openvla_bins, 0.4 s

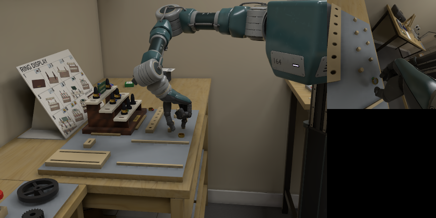R 49 55 1192, 12 97 19, 78 -21 59, 16, tips 15 25 124, 15 69 125, 7 43 74, -10 41 66, -21 39 60. Base. Camera 478, -4 -95 -30

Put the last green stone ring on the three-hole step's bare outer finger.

135 138 134 128 128 128 43 128 128 128 128 128 128 128 128 128 128 128 128 128 128 128 128 128 128
